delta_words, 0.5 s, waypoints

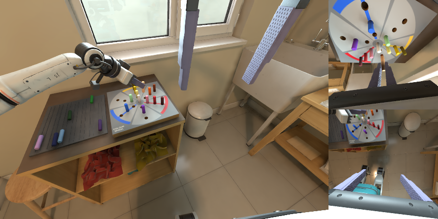R 105 126 210, 0 100 0, 99 0 15, 128. L -115 334 503, 40 74 54, -75 -7 66, 13. Base. Camera 450, 0 71 70, 100 0 0

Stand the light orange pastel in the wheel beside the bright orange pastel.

R left 1 L right 1 down 34 ccw 4 tipright 5 close 3 B500500500
